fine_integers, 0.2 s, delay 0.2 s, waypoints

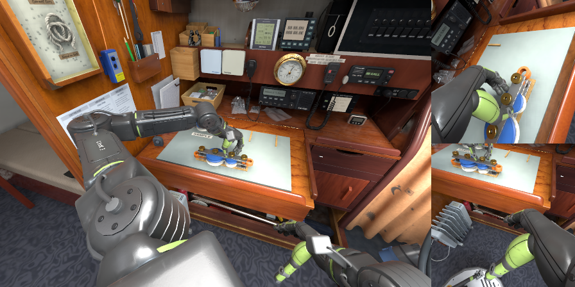R 281 141 63, -42 30 -86, 73 67 -12, 96, tips 15 -12 123, 21 106 124, 4 106 125, -13 107 122, -28 104 102. L 378 483 73, 0 1 -100, -100 -7 0, 30, tips 15 -24 124, 24 -69 125, 6 -69 125, -10 -39 64, -22 -39 59. Base. Head 59 38. Camera 64 78 527, 40 67 -62, 86 -51 0
28125,14101,6334,-10887,-23685,-1379,9600,1496,-1203,12306,2111,10565,12424,395,10633,12532,-1254,10669,12163,-2814,10436,10223,37832,48348,7301,-22967,21379,53,2999,1506,-2438,12430,2415,-6924,12511,575,-6950,12478,-982,-3922,6383,-2156,-3920,5867,0,0,0,10372,6716

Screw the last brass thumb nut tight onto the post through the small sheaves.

28201,14112,6346,-10990,-23636,-1416,9600,1492,-1200,12307,2112,10562,12425,393,10631,12533,-1256,10666,12164,-2815,10434,10224,37904,48343,7288,-28773,12635,64,2200,1506,-2936,12430,2415,-6524,12511,675,-6550,12478,-980,-4022,6585,-2105,-3965,5849,2,-2,0,10367,6714
